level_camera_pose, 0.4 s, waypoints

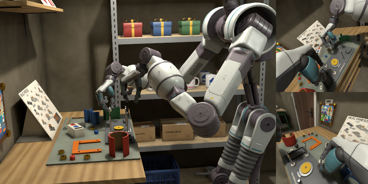R -181 485 1811, 25 90 -36, -82 0 -57, 5, tips 22 38 153, 24 74 155, 9 55 85. L -47 403 1663, 0 100 0, 93 0 -36, 14, tips 22 -34 153, 23 -83 155, 9 -54 92. Base. Camera 623, -1 22 98, 100 3 0
R455621703525590464418500443005t500500500i500500500m500500500 L488601666500600500593500464014t500500500i500500500m500500500 B500500500

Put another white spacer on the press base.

R455637703525590464418500443000t501504499i500496499m500499499
